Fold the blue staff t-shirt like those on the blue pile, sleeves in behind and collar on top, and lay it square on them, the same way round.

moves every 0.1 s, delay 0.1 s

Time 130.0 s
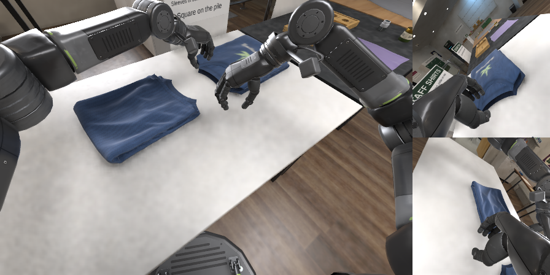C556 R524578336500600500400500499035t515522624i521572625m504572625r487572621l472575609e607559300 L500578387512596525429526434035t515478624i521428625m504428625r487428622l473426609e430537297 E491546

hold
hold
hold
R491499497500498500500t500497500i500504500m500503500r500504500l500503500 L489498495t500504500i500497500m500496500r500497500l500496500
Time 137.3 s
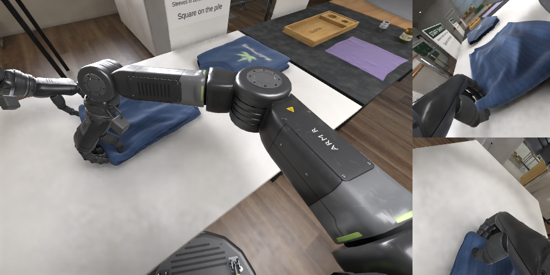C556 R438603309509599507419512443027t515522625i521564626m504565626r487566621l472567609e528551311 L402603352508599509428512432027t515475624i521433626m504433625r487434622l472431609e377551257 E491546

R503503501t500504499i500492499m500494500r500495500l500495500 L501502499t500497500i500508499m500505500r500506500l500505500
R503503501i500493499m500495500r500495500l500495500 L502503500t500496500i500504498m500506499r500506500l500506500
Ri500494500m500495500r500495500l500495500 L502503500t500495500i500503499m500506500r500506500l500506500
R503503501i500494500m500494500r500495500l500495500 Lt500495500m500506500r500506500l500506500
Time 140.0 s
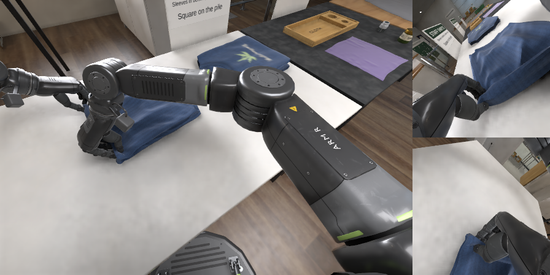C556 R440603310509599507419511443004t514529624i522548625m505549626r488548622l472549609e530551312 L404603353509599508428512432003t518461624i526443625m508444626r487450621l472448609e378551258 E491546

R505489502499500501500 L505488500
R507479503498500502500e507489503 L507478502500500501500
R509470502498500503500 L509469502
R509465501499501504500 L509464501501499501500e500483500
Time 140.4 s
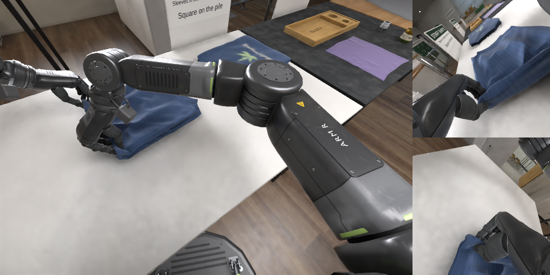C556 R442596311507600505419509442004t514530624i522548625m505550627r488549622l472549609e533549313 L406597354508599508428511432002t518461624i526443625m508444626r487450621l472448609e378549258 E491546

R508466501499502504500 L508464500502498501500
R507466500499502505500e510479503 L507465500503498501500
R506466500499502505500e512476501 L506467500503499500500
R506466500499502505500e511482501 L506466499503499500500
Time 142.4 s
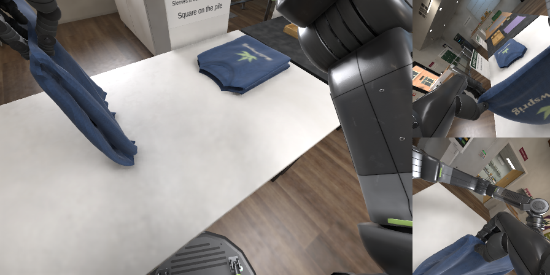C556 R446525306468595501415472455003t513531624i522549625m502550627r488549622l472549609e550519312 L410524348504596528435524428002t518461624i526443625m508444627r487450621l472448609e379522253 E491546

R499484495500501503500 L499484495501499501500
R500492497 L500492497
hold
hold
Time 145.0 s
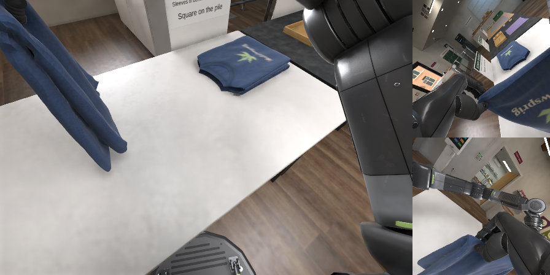C556 R446516306466594501415470456003t513531624i522549625m502550627r488549622l472549609e550514311 L410516349503596528436523427002t518461624i527443625m508444627r487450621l472448609e382517256 E491546

R517519512500500499500e515513506 L517519512e503503509
R516520511e515512505 L516519511499501500500e503503507
R514519510500500499500e513512504 L514518510499501500500
R513518509 L513517509499500501500
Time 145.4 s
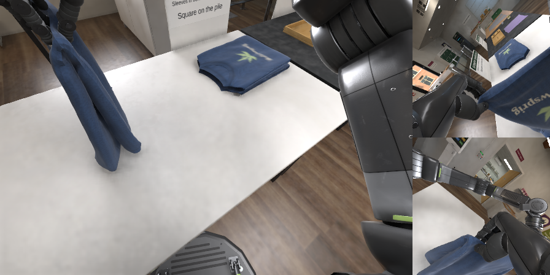C556 R453524311467594501415471456003t513531624i522549625m502550627r488549622l472549609e556520313 L417524354502596526435521427002t518461624i526443625m508444627r487450621l472448609e383519259 E491546

R512517508500499499500 L512517508499500501500
R511517508500500498500 L511517508499500500500
R511518507500500498500 L511518508499500500500
R511518507 L511517507499500500500
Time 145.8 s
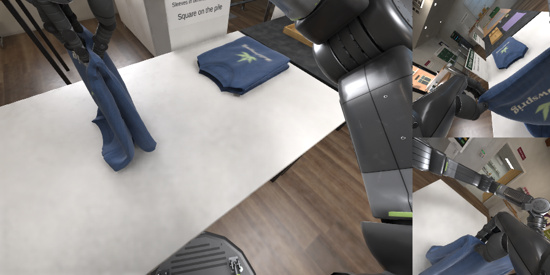C556 R457533316469595501415472456003t513531624i522549625m502550627r488549622l472549609e561526315 L421533358502597524435520427002t518461624i526443625m508444627r487450621l472448609e384521262 E491546

R510517507500500499500 L510517506
R508515505 L509515505499500501500
R507512503500500499500 L507512504
R505508502e505501500 L505507503
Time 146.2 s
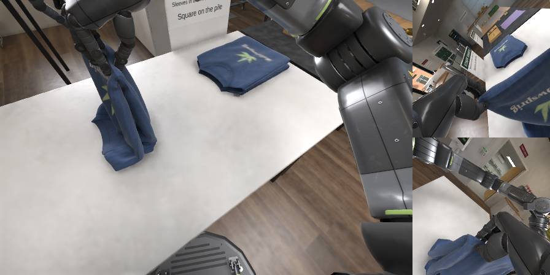C556 R461541319470595501414474456003t513531624i522549625m502550627r488549622l472549609e564531316 L425541362501597523435518427002t518461624i526443625m508444627r487450621l472448609e385524265 E491546

R503503500e502500500 L503503500
hold
R501498499
hold
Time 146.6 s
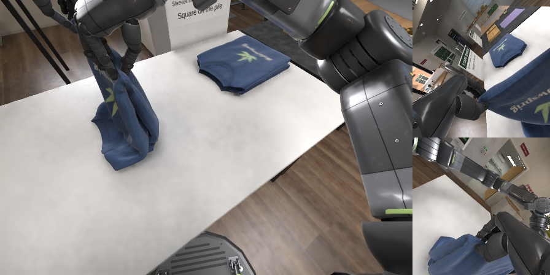C556 R462543319471596501414474456003t513531624i522549625m502550627r488549622l472549609e566532316 L426543362501597523435518426002t518461624i526443625m508444627r487450621l472448609e386525265 E491546

hold
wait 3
B501499500
B505492500
B511482500
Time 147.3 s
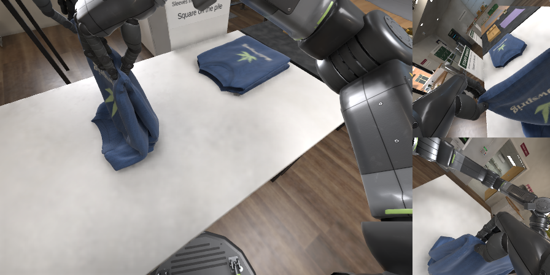C556 R462543320471596501414474456003t513531624i522549625m502550627r488549622l472549609e566532316 L426543362501597523435518426002t518461624i526443625m508444627r487450621l472448609e386525266 E491546

L504499502 B517471500
B523461500
B528454500
B532449500
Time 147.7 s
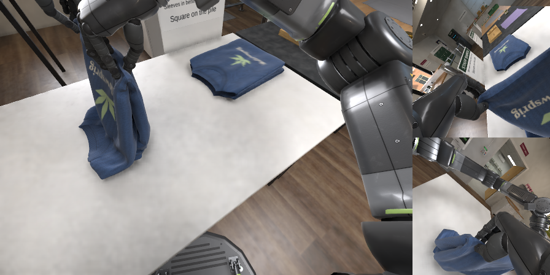C556 R463543320471596501414474456003t513531624i522549625m502550627r488549622l472549609e567532317 L427543363501597523435518427002t518461624i526443625m508444627r487450621l472448609e387525267 E491546

B532448500
B532447501
B530451501
B526457500
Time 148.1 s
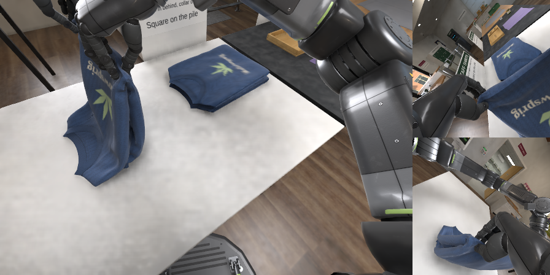C556 R462543320471596501414474456003t513531624i522549625m502550627r488549622l472549609e565532316 L426543362501597522435517426002t518461624i526443625m508444627r487450621l472448609e386525265 E491546

B522464499
B516474500
B509485500
hold
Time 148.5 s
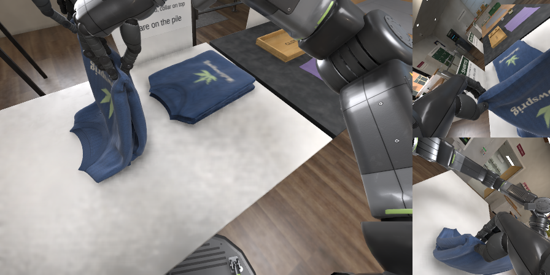C556 R462543319470596500414474456003t513531624i522549625m502550627r488549622l472549609e564531315 L426543362500597522434517426002t518461624i526443625m508444627r487450621l472448609e384525264 E491546

hold
hold
hold
hold
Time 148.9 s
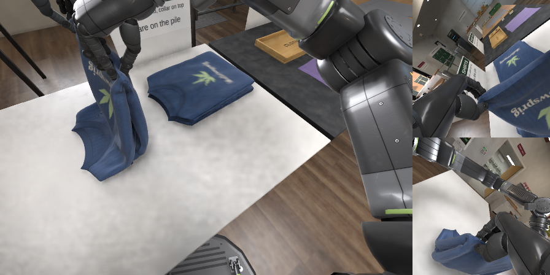C556 R462543319471596501414474456003t513531624i522549625m502550627r488549622l472549609e566532316 L426543362501597523435518426002t518461624i526443625m508444627r487450621l472448609e386525266 E491546

hold
hold
hold
hold
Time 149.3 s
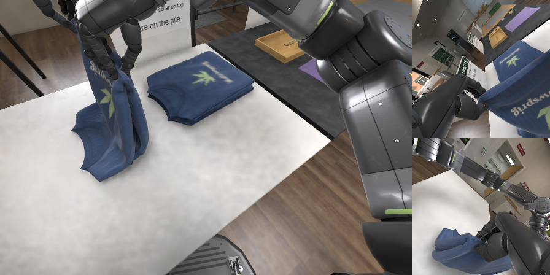C556 R462543320471596501414474456003t513531624i522549625m502550627r488549622l472549609e565532316 L426543362501597522435518426002t518461624i526443625m508444627r487450621l472448609e386525265 E491546

L502499499
R502499500
hold
hold
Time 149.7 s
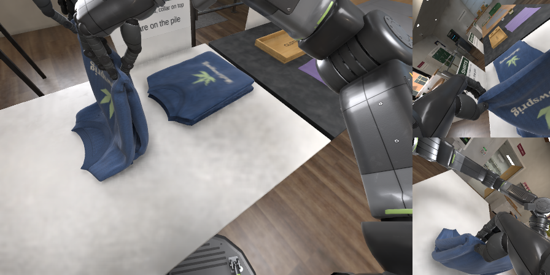C556 R462543320471596501414474456003t513531624i522549625m502550627r488549622l472549609e565532316 L426543362501597523435518426002t518461624i526443625m508444627r487450621l472448609e386525266 E491546

L501498499
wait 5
B503494500
B509484500
B516472500
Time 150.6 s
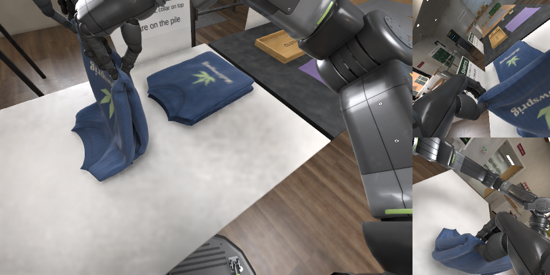C556 R462543320471596501414474456003t513531624i522549625m502550627r488549622l472549609e566532317 L426543363501597523435518427002t518461624i526443625m508444627r487450621l472448609e387525266 E491546

B522462499
B527454499
B529449499
B530448500
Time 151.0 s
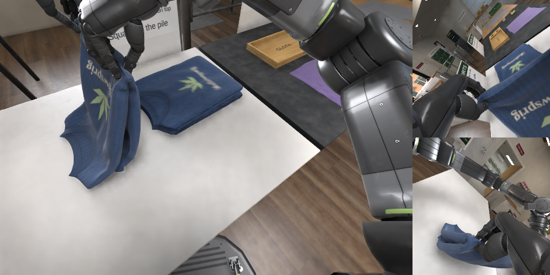C556 R463543320471596501414474456003t513531624i522549625m502550627r488549622l472549609e567532316 L427543363501597523434518427002t518461624i526443625m508444627r487450621l472448609e387525267 E491546

B529450500
B527453499
B522461499
B517470500
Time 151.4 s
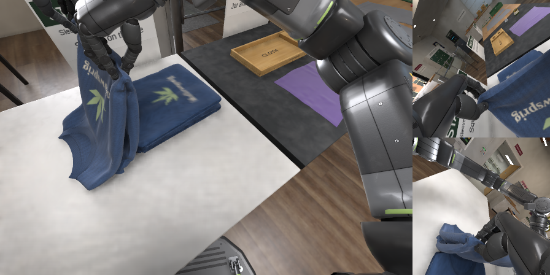C556 R462543320471596501414474456003t513531624i522549625m502550627r488549622l472549609e565532316 L426543362501597522435517426002t518461624i526443625m508444627r487450621l472448609e385525265 E491546

B511481500
hold
hold
hold
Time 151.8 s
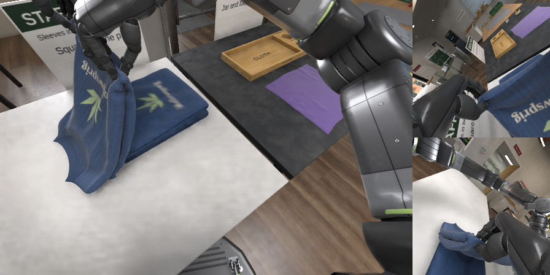C556 R462543319470595500414474456003t513531624i522549625m502550627r488549622l472549609e564531315 L426543362500597522434517426002t518461624i526443625m508444627r487450621l472448609e384525264 E491546

hold
hold
hold
hold
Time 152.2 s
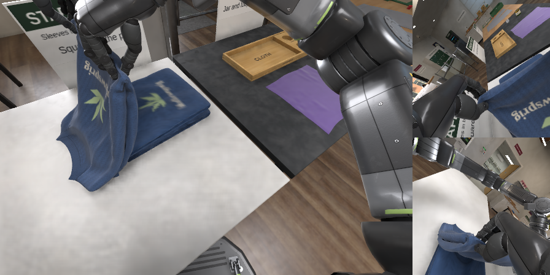C556 R462543320471596501414474456003t513531624i522549625m502550627r488549622l472549609e566532316 L426543363501597523435518426002t518461624i526443625m508444627r487450621l472448609e386525266 E491546

hold
hold
hold
R502499500 L503499500
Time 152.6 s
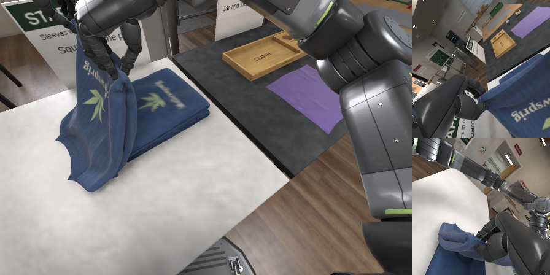C556 R462543320471596501414474456003t513531624i522549625m502550627r488549622l472549609e565532316 L426543362501597523435518426002t518461624i526443625m508444627r487450621l472448609e386525266 E491546

R505500502 L505499502
R508500505 L507500505
R511500508 L511500508
R513500511 L513500510501500499500
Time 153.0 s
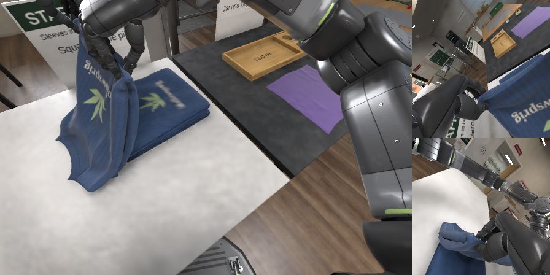C556 R464544321471596501414474456003t513531624i522549625m502550627r488549622l472549609e566532316 L428544364501597523435518426002t518461624i526443625m508444627r487450621l472448609e387525267 E491546

R514500512 L514500511
R514500511500500499500 L514500512
R514500511 L515500512501499500500
R515501511 L514500511
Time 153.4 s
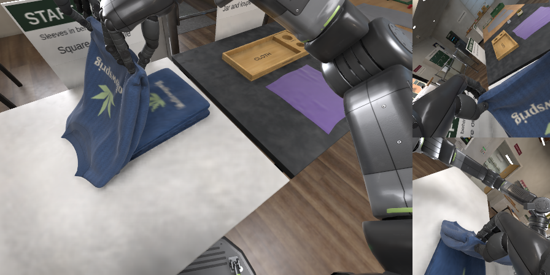C556 R469544326471596501414474456003t513531624i522549625m502550627r488549622l472549609e569534316 L433544369502597523435519427002t518461624i526443625m508444627r487450621l472448609e391525272 E491546

R514501511501500500500 L514501511
R514501512501500499500 L514500511501500499500
R513500511 L513500510
R512500509e505499499 L511500509
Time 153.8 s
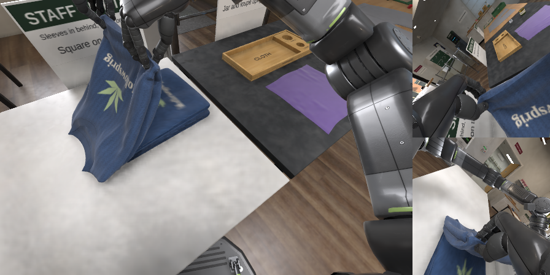C556 R474545332472596501414475456003t513531624i522549625m502550627r488549622l472549609e572535316 L438545375502597524435520426002t518461624i526443625m508444627r487450621l472448609e396525276 E491546

R509500506 L509500507501499500500
R506499504 L507499504
R504499501 L504499501
R502499500
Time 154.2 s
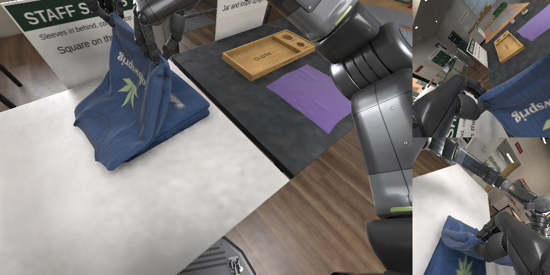C556 R478546335472596501414476456003t513531624i522549625m502550627r488549622l472549609e573535315 L442546378502597525436521426002t518461624i526443625m508444627r487450621l472448609e399525279 E491546

hold
hold
hold
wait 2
R503499502 L503498503
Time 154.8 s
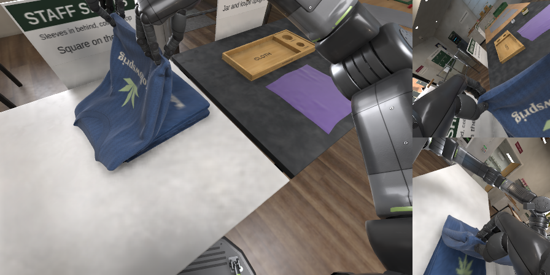C556 R478546336472596501414476456003t513531624i522549625m502550627r488549622l472549609e573535315 L442546378502597525436521426002t518461624i526443625m508444627r487450621l472448609e399525279 E491546

R506499507 L506499507
R510501512 L510501511500499501500e515497509
R511502513 L512502514501498501500
R512503513 L513502513
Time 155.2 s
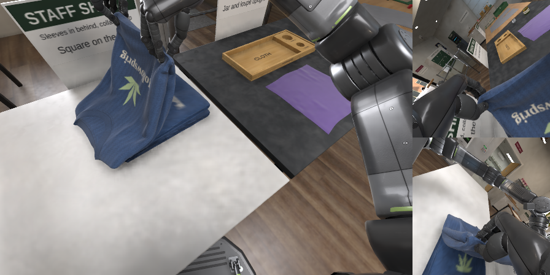C556 R480546339472596501414476456003t513531624i522549625m502550627r488549622l472549609e574536315 L444547382502597525437520425002t518461624i526443625m508444627r487450621l472448609e403525282 E491546

R511505511 L512506511501499501500
R510508509 L510508509
R510511508500499499500 L510510508
R510514507499499499500 L510513507
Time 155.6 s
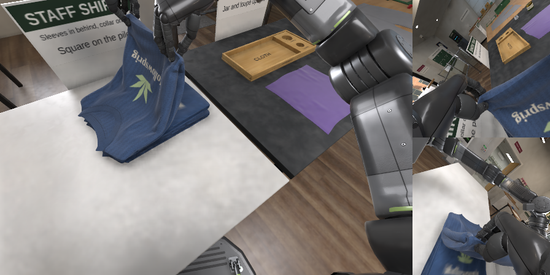C556 R485549344472596501414476456003t513531624i522549625m502550627r488549622l472549609e575538315 L449549387501597526437521425002t518461624i527443625m508444627r487450621l472448609e409525286 E491546

R510516507 L511516507501499500500
R510517507 L509517506
R509517506500499500500 L510517505
R508519505499499499500e503507499 L509518505
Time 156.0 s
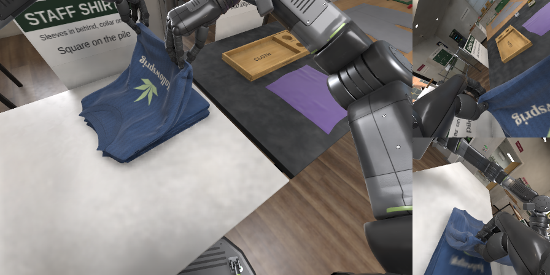C556 R489557348473596500414476455003t513531624i522549625m502550627r488549622l472549609e576542315 L453557391500596527438521424002t518461624i527443625m508444627r487450621l472448609e412529289 E491546

R508519505 L508519505
R508518505 L508519504501499501500e507508505
R508518504499499500500 L508517504e508506505
R507517504 L508516504e510507506
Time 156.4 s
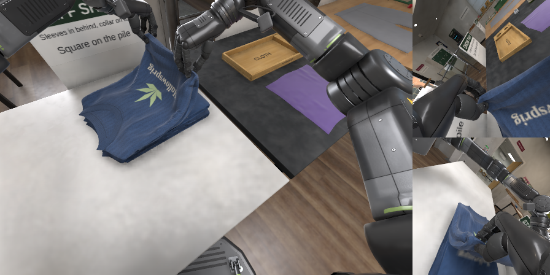C556 R493565351474597499414476455003t513531624i522549625m502550627r488549622l472549609e578545315 L457565394500596527439521424002t518461624i527443625m508444627r487450621l472448609e414533291 E491546

R507516504 L507517504
R507517504500500499500 L507518504
R506517504499499499500 L506517503501499501500
R505517504 L506517503
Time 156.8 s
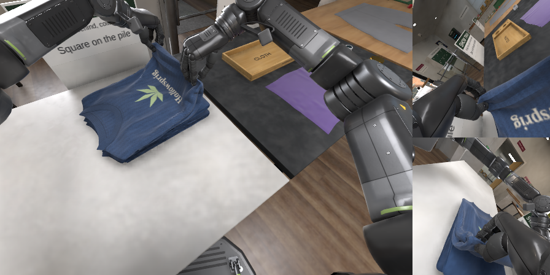C556 R496573353474597497415476454003t513531624i522549625m502550627r488549622l472549609e579550315 L460573396499596527439521424002t518461624i527443625m508444627r487450621l472448609e418536293 E491546

R505517503 L506517503
R506518503499500499500 L505517503
R506518503 L505517502500499500500
R504517502500499500500 L505517502
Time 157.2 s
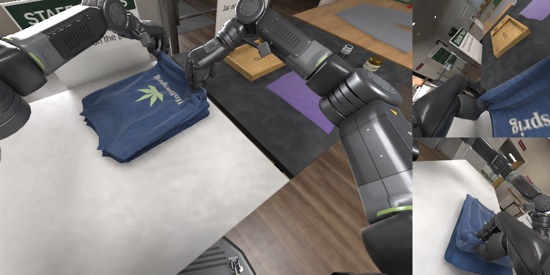C556 R498581355475597496415476454003t513531624i522549625m502550627r488549622l472549609e578554314 L462581398498596528439521423002t518461624i527443625m508444627r487450621l472448609e421540294 E491546

R504514502500499500500 L504515501
R503511501 L503511500
R501508500 L502507500
R500504499e498499501 L501503499
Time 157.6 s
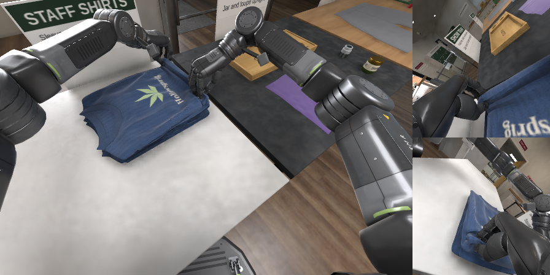C556 R500588356475597495415476453003t513531624i522549625m502550627r488549622l472549609e578557314 L464588400498596527440521423002t518461624i526443625m508444627r487450621l472448609e423544295 E491546

hold
hold
hold
hold
hold
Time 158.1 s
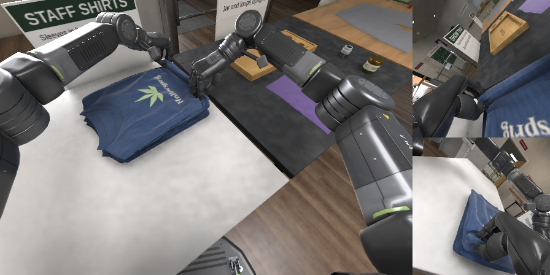C556 R500590357475597495415476453003t513531624i522549625m502550627r488549622l472549609e578557314 L465590400498596528440521423002t518461624i526443625m508444627r487450621l472448609e424545296 E491546

L500500498
L499500498
hold
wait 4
R501499500501500498500t507539482i497480490m503488493r500501500l499502500 L501499500t502467482i494515493m497514493r500498501l500498500
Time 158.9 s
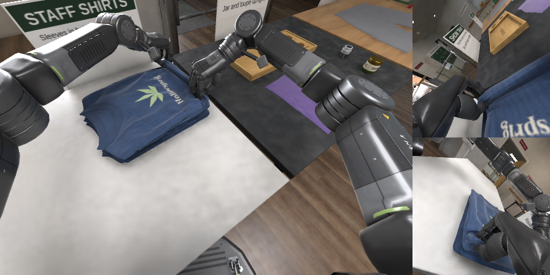C556 R500590357475597495415476453003t513531624i522549625m502550627r488549622l472549609e578557314 L464590400498596528440521423002t518461624i527443625m508444627r487450621l472448609e423545295 E491546

R502499501502500496500t504520493i499498498m501505498r499512501l498509501 L503499501t499488494i494504498m497501497r499487502l498490501
R503499502502500496500t502495500i500520501m499516499r500521500l498521501 L504499501t498514500i497488500m497487499r499476501l499481501
R503499502502500496500t502485500i499524500m497522498r500523499l500525500 L503499501t499523501i499481501m498481499r500481500l499478500
R502499502502500496500t502480501i499521499m498519498 L504499502t500525501i499480501m498480499r501491499l502484499
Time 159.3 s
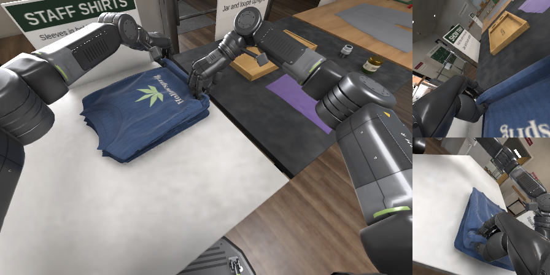C556 R501590358480598497414481452014t514532623i521561626m505562626r487565623l470564611e577555314 L466590401498596527440521423014t515466623i522436625m505437625r486433623l471433610e425545296 E491546

R502498501502500496500t500487500i499515498m499512499r500509499l502509499 L503498501t500515500i499490500m499490499r501493499l502491499
Rt500496500i500506499m500504500l501504499 L502498500t500505500i499498500m500497500
Ri500501500
L500499498
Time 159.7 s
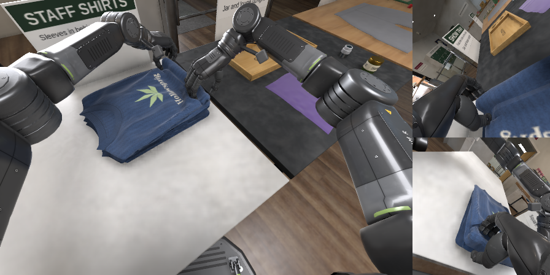C556 R502590359484599499413486452047t515516624i521578625m504577625r487577621l472578609e577554315 L467590402498596527440521423047t515485624i521422625m504422625r487423622l473421609e428546297 E491546

Lt500499500
hold
Lt500499500
R499499499
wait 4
R501499500501500499500 L502498499501499500500
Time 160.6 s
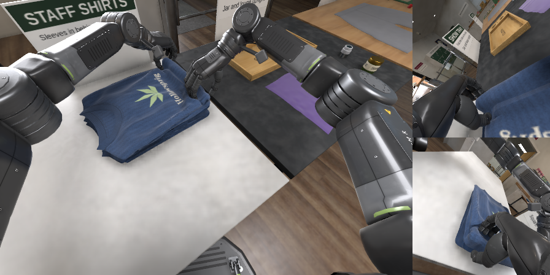C556 R502590359484599499413486452045t515516624i520577625m504577625r487578621l472579609e577554315 L467590402498596527440521423046t515483624i521423625m504423625r487423622l473421609e428546297 E491546

R503498502502501498500 L505498501502499500500
R506498505502502497500 L508497503503498499500
R508498506502502497500 L510498504503498499500
R508498507502502496500 L511498505503498499500
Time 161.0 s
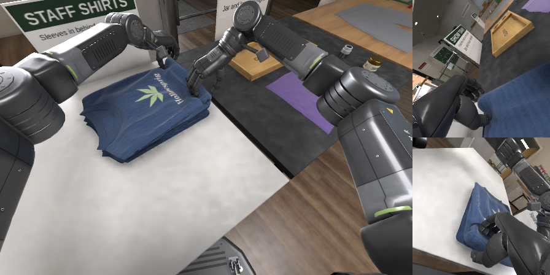C556 R504589361488599501412490453045t515516624i520577625m504577625r487578621l472579609e577553315 L469589403498595530442524422046t515484624i521423625m504423625r487423622l473421609e429546297 E491546

R509498507502502496500 L512499506504498499500
R510500508502502497500 L512499506504498499500
R510501509502502497500 L513500506503497499500
R509501508501501497500 L512500506504497498500
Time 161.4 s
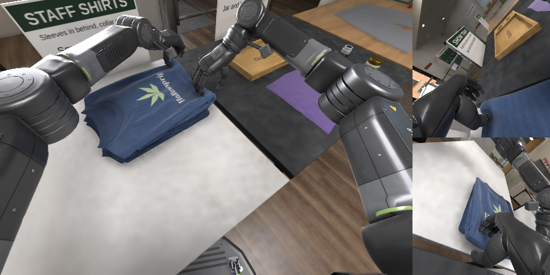C556 R508590365493600504410495456045t515516624i520577625m504577625r487578621l472579609e577551315 L474589407498594535444528422046t515484624i521423625m504423625r487423622l473421609e435547298 E491546

R508500505501501497500 L510500504504498498500t500499500
R506499502501503497500 L506499500e506498501
R503497499501503498500 L504497497502499500500e500495500
R502494498501503499500 L502493496502498500500t500499500
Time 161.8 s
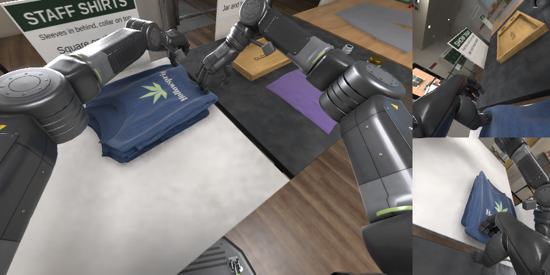C556 R511590367497600506409500459046t515516624i521577625m504577625r487578621l472579609e577550315 L478590409499592538447532421046t515484624i521423625m504423625r487423622l473421609e439547299 E491546

R501492498501504500500 L502492495
R501489498500504500500 L502489495500499499500
R502487498500504500500 L502487495500498499500
R502484498500503500500e503491499 L501484495
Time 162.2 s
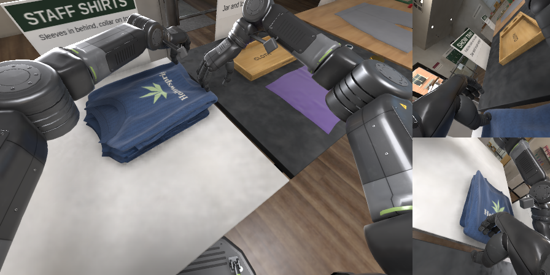C556 R512586367498600506407500464046t515516624i521577625m504577625r487578621l472579609e579549314 L479586408499592539449533421045t515483624i521423625m504423625r487423622l473421609e437544298 E491546

R502482497500503500500e503489499 L501483495501499500500
R501482497500504500500 L501482496501499500500
R501483497500503500500 L502483496500499500500
R500485498500502500500 L502486496500499500500
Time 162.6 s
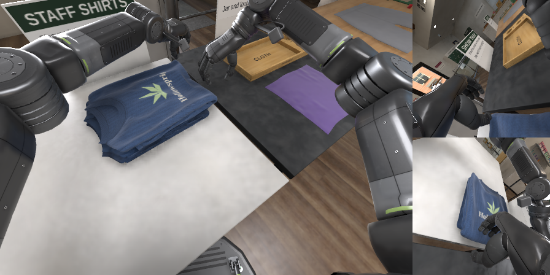C556 R513580366498600507405500469046t515516624i521577625m504577625r487578621l472579609e582545314 L480579407498592540451534420045t515483624i521423625m504423625r487423622l473421609e435539298 E491546

R500489498500502500500 L501490497
L499494498
hold
hold
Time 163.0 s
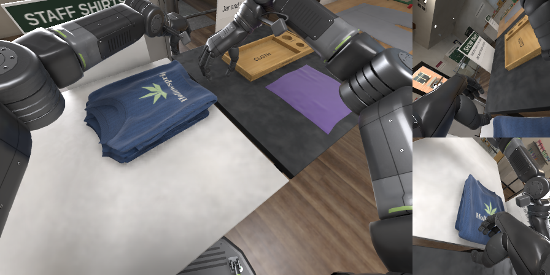C556 R513576366498600507404500471046t515516624i521577625m504577625r487578621l472579609e582543314 L481576407497592540451534419045t515483624i521423625m504423625r487423622l473421609e435537298 E491546

R493498494500499500500 L493498493499500499500
R486498488500498500500 L486498488498501500500
R478499482499498499500 L478499483496503500500
R473500479499497499500 L474500478495504500500
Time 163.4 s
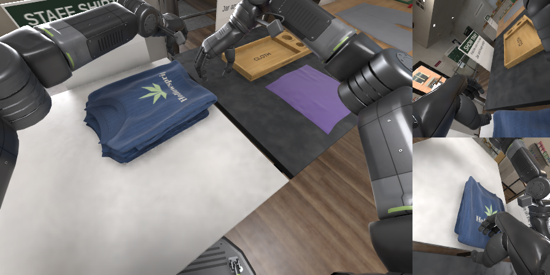C556 R510576363498600506405500469046t515516624i521577625m504577625r487578621l472579609e582543314 L477576404498592538450532419045t515483624i521423625m504423625r487423622l473421609e431536297 E491546

R471500478499497500500e490499503 L472500477495504500500e467496489
R472500478499497500500 L472499477494504500500
R473500478499497500500 L473500477494505500500
R473501478499497500500 L474500477494505500500
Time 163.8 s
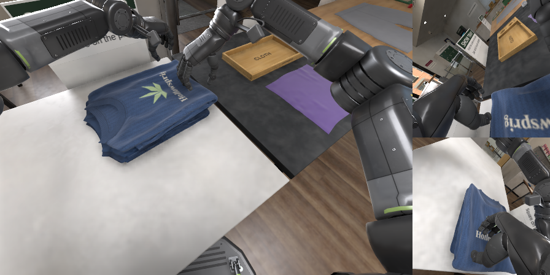C556 R498576353499600505406500465045t515516624i521577625m504577625r487578621l472579609e578543315 L465576394500595531445526420045t515483624i521423625m504423625r487423622l473421609e416534292 E491546

R473501479499497500500 L473501478494504500500
R473501479499497500500 L473501478494504500500
R474501479499497500500e483499503 L474502478494504500500e480501487
R474502480499497500500e483498502 L474501478495504501500
